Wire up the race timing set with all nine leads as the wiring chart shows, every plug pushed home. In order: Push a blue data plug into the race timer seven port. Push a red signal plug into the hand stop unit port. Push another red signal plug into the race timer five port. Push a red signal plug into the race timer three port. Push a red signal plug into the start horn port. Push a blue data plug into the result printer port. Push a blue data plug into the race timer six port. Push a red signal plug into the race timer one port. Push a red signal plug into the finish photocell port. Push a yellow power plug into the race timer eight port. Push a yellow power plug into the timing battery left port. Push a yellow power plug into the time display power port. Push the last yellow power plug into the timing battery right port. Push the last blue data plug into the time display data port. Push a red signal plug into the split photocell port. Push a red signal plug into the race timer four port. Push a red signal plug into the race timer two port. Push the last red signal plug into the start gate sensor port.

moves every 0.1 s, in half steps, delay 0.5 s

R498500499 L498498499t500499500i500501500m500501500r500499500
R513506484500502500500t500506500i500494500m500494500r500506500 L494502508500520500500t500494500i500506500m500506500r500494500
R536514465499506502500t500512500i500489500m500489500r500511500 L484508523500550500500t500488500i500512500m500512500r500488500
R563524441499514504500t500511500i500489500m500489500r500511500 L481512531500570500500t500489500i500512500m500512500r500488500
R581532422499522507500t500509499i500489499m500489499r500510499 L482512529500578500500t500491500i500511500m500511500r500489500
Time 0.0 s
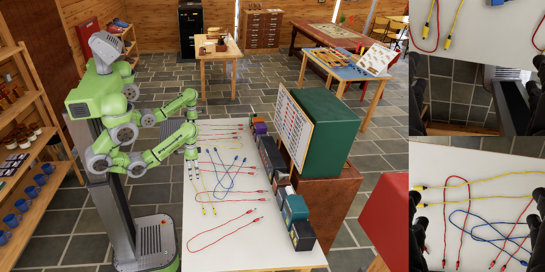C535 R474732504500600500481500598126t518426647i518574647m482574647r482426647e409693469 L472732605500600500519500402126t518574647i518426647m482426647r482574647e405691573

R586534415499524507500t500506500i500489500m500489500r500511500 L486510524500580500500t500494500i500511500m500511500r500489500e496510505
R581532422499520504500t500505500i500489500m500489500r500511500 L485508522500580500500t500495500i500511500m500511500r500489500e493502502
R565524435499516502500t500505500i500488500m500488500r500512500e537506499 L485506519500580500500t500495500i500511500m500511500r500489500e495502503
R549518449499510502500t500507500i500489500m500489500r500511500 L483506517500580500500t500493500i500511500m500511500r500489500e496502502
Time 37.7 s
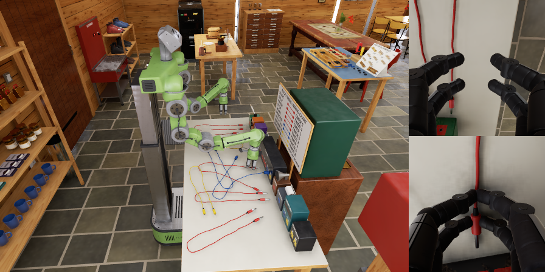C535 R565775551493600501517500598000t518496646i518505647m482509644r482487645e493717543 L530753695500600500496500600030t518523647i518477647m482477647r482523647e471713651

R434470611500486500500
R440502619501486498500
R461516622501484498500
R499516625501486498500
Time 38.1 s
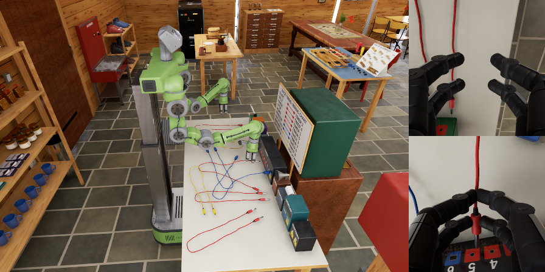C535 R563760556494600501515500599000t518496646i518505647m482509644r482487645e493713544 L530753695500600500496500600030t518523647i518477647m482477647r482523647e471713651

R536512621501488498500
R557522602501490498500e566478561
R559536576501492498500
R549542542
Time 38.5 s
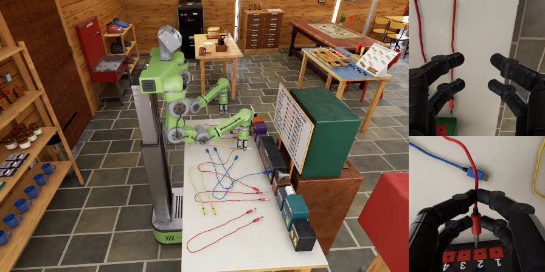C535 R551756583495600500504500600000t518496646i518505647m482509644r482487645e486712552 L530753695500600500496500600030t518523647i518477647m482477647r482523647e471713651

R534538515
R517526498
R505510497
hold
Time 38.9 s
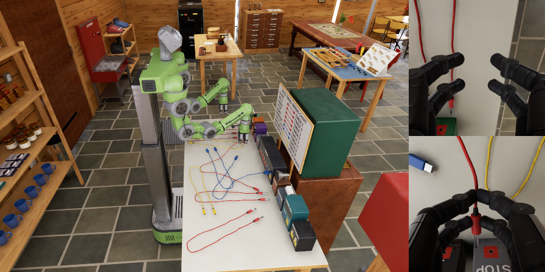C535 R561762604495600498496501600000t518496646i518505647m482509644r482487645e499709565 L531753695500600500496500600030t518523647i518477647m482477647r482523647e471713651

hold
R510500503503500497500
R520502503
R522500502503498497500
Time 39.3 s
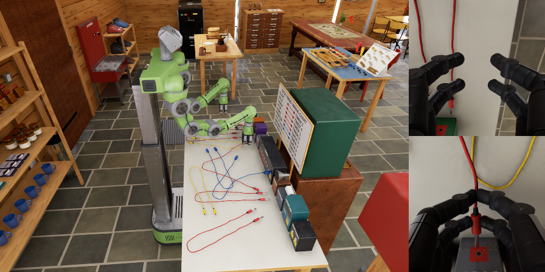C535 R566767606496600499496501600000t518496646i518505647m482509644r482487645e502709567 L530753695500600500496500600030t518523647i518477647m482477647r482523647e471713651

R513498500
R511498499
R510498498
hold
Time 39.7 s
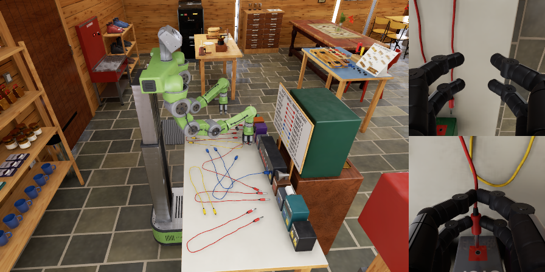C535 R568768607497600500496500600000t518496646i518505647m482509644r482487645e503709567 L530753695500600500496500600030t518523647i518477647m482477647r482523647e471713651

hold
hold
hold
R508498499
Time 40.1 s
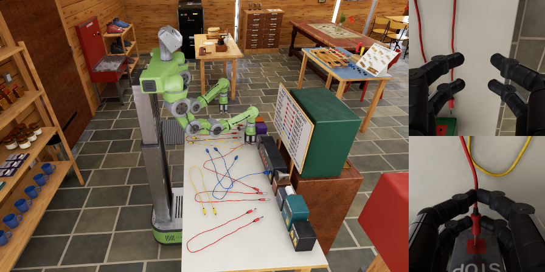C535 R571768607498600501495499600000t518496646i518505647m482509644r482487645e505707567 L530753695500600500496500600030t518523647i518477647m482477647r482523647e471713651

R518498499
R523498500
R527496499
R527498499
R527496499
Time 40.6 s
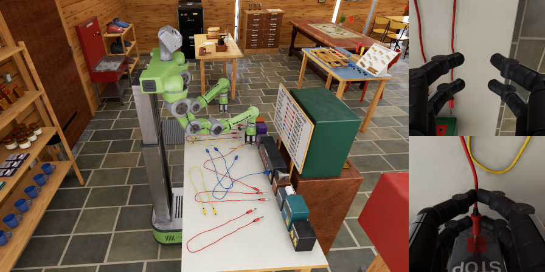C535 R572768607498600501495499600000t518496646i518505647m482509644r482487645e506707568 L530753695500600500496500600030t518523647i518477647m482477647r482523647e471713651

R523498500
R524498499500500497500
R520496498
R521496499
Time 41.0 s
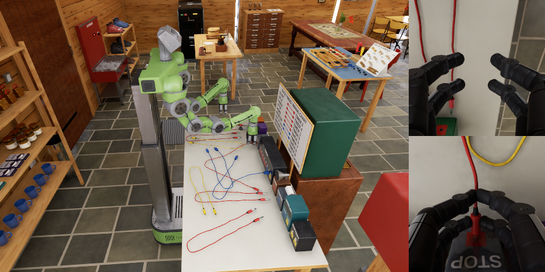C535 R574768607497600501496499600000t518496646i518505647m482509644r482487645e509704569 L530753695500600500496500600030t518523647i518477647m482477647r482523647e471713651

hold
hold
hold
R507496498
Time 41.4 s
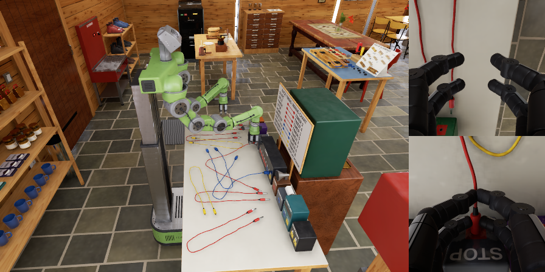C535 R578767607497600501496499600000t518496646i518505647m482509644r482487645e512702570 L530753695500600500496500600030t518523647i518477647m482477647r482523647e471713651

R496496499
R494498501
hold
R496496499
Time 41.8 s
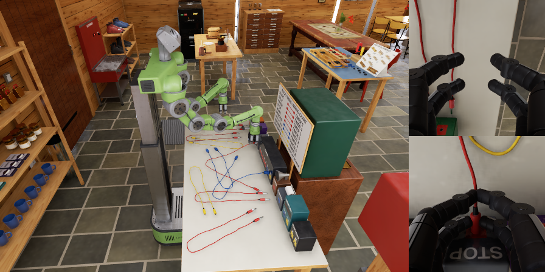C535 R578767607497600501496499600000t518496646i518505647m482509644r482487645e513701570 L530753695500600500496500600030t518523647i518477647m482477647r482523647e471713651

hold
Rt501533476i500453459m500459469
Rt501522484i500465473m500469480r500533480
Rt501500496i500493492m500493495r500510495
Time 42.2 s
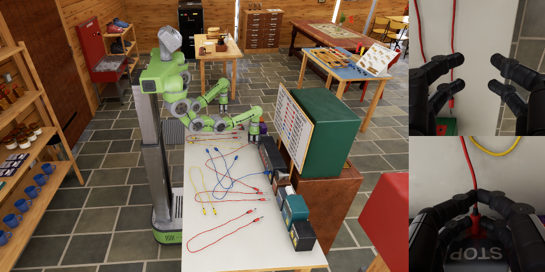C535 R577767607498600501496499600000t518496646i518505647m482509644r482487645e511703569 L531753695499600500496500600030t518523647i518477647m482477647r482523647e471713651

Rt500483500i500515499m500511501r500492501
Rt500481501i500518501m500514502r500489502
Rm500515503r500489502
Rt500494501i500510501m500508502r500493501
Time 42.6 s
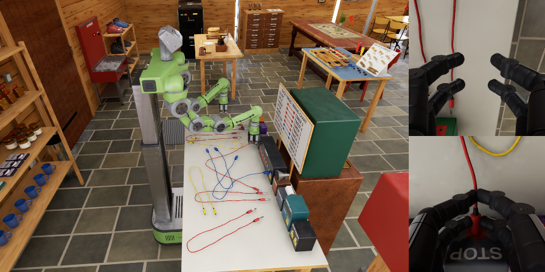C535 R577767607498600501496499600000t518496646i518505647m482509644r482487645e511703569 L530753695500600500496500600030t518523647i518477647m482477647r482523647e471713651

Ri500504500m500502500r500498500
Rm500499500r500501500
hold
hold
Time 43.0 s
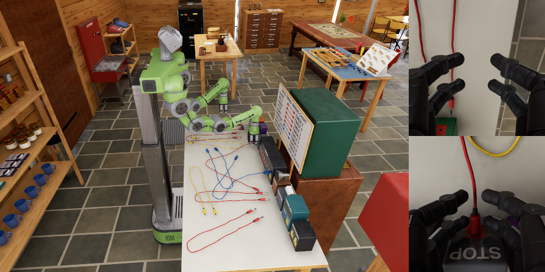C535 R577767608498600501496499600026t518478646i518519646m482521646r482478647e510703569 L530753695500600500496500600030t518523647i518477647m482477647r482523647e471713651

hold
R498496499
R498492499
R498484496
R492468488
R484454472
R480458432499506502500
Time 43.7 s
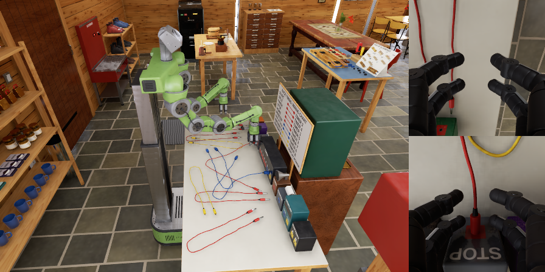C535 R577767607498600501496499600030t518477647i518523646m482523647r482477647e510703569 L530753695500600500496500600030t518523647i518477647m482477647r482523647e471713651

R477470392499512502500
R478486364500518503500
R480498358500522503500
R483504358499528504500
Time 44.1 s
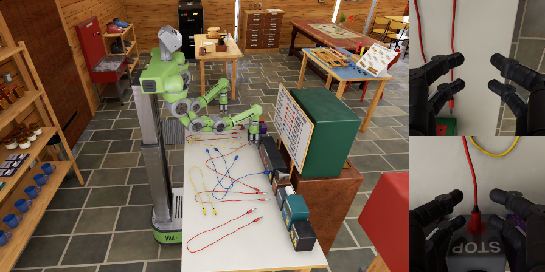C535 R577764607498600501496499600030t518477647i518523646m482523647r482477647e510703569 L530753695500600500496500600030t518523647i518477647m482477647r482523647e471713651

R483504358499530504500
R482504357497532503500
R482504357497534503500
R482504357499534504500
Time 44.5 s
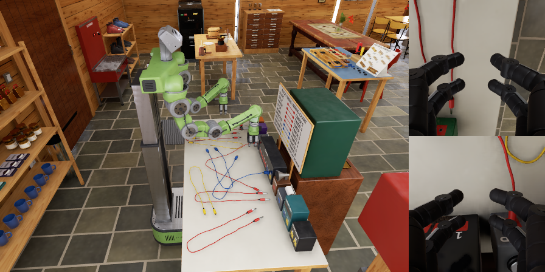C535 R572757584498600502505499600030t518477647i518523646m482523647r482477647e501709555 L530753695500600500496500600030t518523647i518477647m482477647r482523647e471713651

R482504357499532504500e488494452
R482504357497530503500
R481506361499528502500
R482512375499522502500
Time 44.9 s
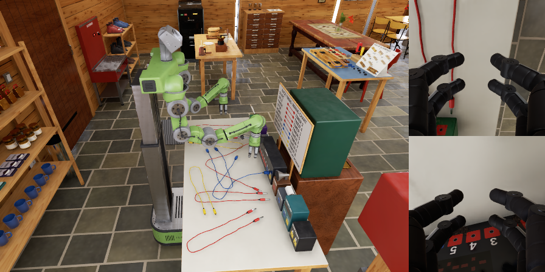C535 R569758559497600502523499597030t518477647i518523646m482523647r482477647e496711546 L530753695500600500496500600030t518523647i518477647m482477647r482523647e471713651

R486518396499516502500
R490532430499510502500
R494538462
R497526485
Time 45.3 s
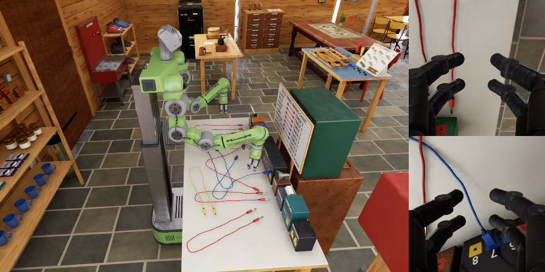C535 R565758530495600503545499589030t518477647i518523646m482523647r482477647e493711535 L530753695500600500496500600030t518523647i518477647m482477647r482523647e471712651

hold
hold
hold
hold
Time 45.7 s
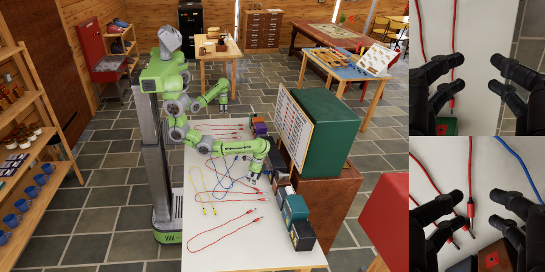C535 R563763508494600505556499583030t518477647i518523646m482523647r482477647e493712528 L530753694500600500496500600030t518523647i518477647m482477647r482523647e471713651

R497522500500502500500t500503500i500497500m500497500r500503500
R497542500500504500500t500505500i500495500m500495500r500505500
R497546500t500505500m500495500r500505500
R498534499t500505500i500495500m500495500r500505500
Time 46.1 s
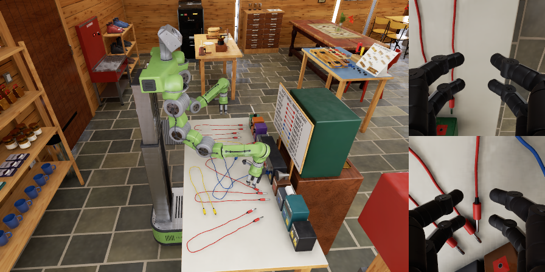C535 R562766506494600504556500583030t518477647i518523646m482523647r482477647e493714527 L530753695500600500496500600030t518523647i518477647m482477647r482523647e471713651

R497522500t500505500i500495500m500495500r500505500
R497514500t500505500i500495500m500495500r500505500
Rt500505500i500495500m500495500r500505500
Rt500505500i500495500m500495500r500505500
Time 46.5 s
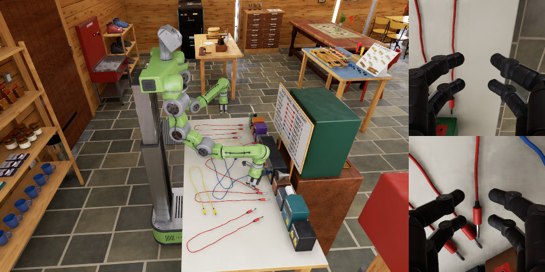C535 R562772507494600504558500582024t518481647i518520647m482520647r482480647e493716528 L530753695500600500496500600030t518523647i518477647m482477647r482523647e471713651

Rt500505500i500495500m500495500r500505500
Rt500505500i500495500m500495500r500505500
Rt500505500i500495500m500499500r500501500
Rt500504500i500495500m500500499r500500499
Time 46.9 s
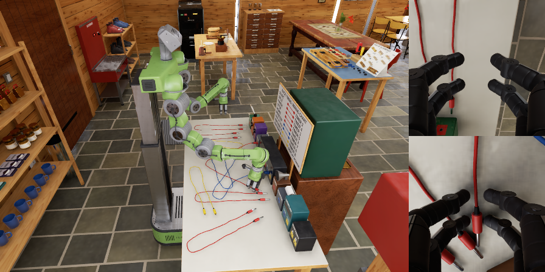C535 R562775506495600504558500582014t518486647i518515647m482516647r482484647e492717528 L530753695500600500496500600030t518523647i518477647m482477647r482523647e471713651

Rt500505500i500495500
Rt500506500i500494500
Ri500493499m500501501r500499501
R496510499t500509495i500487494m500491497r500510497
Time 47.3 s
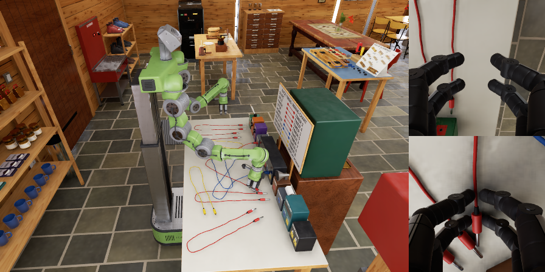C535 R563775507496600503558500582000t518493647i518509647m482513647r482486647e492717528 L530753695500600500496500600030t518523647i518477647m482477647r482523647e471713651

Rt500523486i500468480m500471486r500529486
Rt500534475i500454462m500457470r500543470
Rt500536473i500451458m500455466r500545467
hold
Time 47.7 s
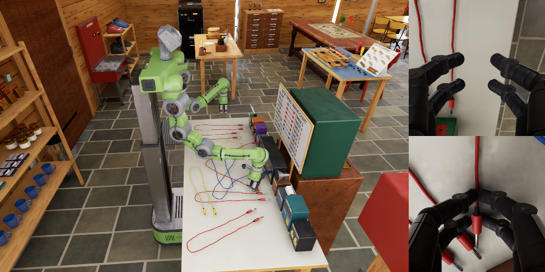C535 R563775507495600503558500582000t518495648i518507648m482513646r482485646e492717528 L530753695500600500496500600030t518523647i518477647m482477647r482523647e471713651

hold
R494502498
R496492499
R496474499
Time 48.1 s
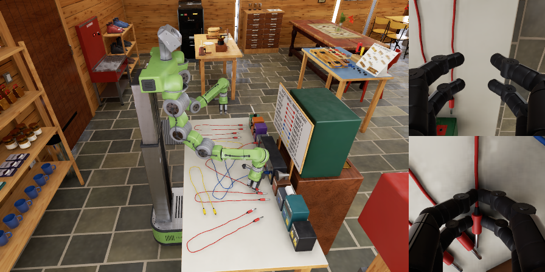C535 R563775507495600504558500582000t518497647i518506648m482511645r482488645e493717528 L530753695500600500496500600030t518523647i518477647m482477647r482523647e471713651

R497454500497500497500
R497442500495500493500
R496440502493500492500i500452458
R496448502495500493500
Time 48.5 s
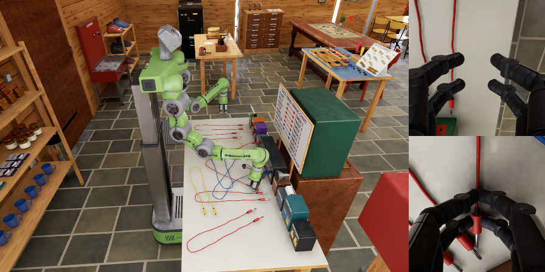C535 R562775507495600504558500582000t518497647i518506648m482511645r482489645e492717528 L530753695500600500496500600030t518523647i518477647m482477647r482523647e471713651

R499460502
R500476500
hold
hold
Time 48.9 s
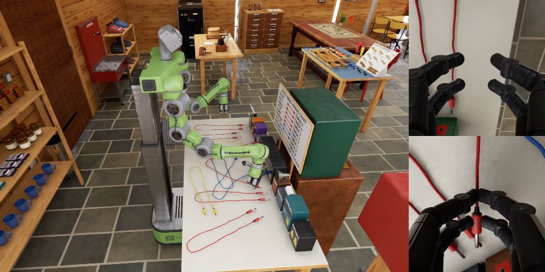C535 R562768506497600502558500582000t518497647i518506648m482511645r482489645e491716528 L530753694500600500496500600030t518523647i518477647m482477647r482523647e471713651

hold
R498498532500498500500
R499498568500490500500
R500500595502470501500
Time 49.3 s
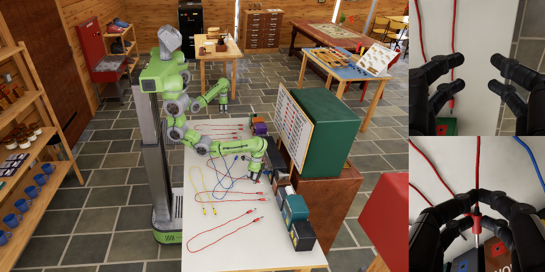C535 R562759507500600500558500582000t518497647i518506647m482511645r482489645e490713529 L530753695500600500496500600030t518523647i518477647m482477647r482523647e471713651

R500500602502450501500
R500500602502438501500
R502504597503434503500
R511514591503442503500
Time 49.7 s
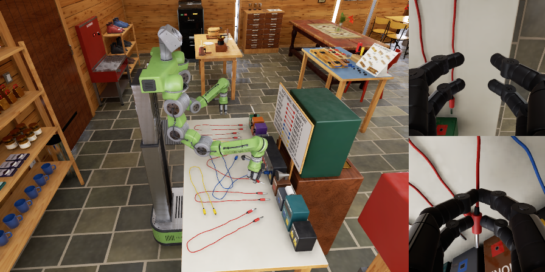C535 R562759509499600500557500582000t518497647i518506647m482511645r482489645e490713530 L530753694500600500496500600030t518523647i518477647m482477647r482523647e471713651

R518526583502454501500
R523536557502474501500e522500518 Le502502501
R526536526501490498500
R516524505
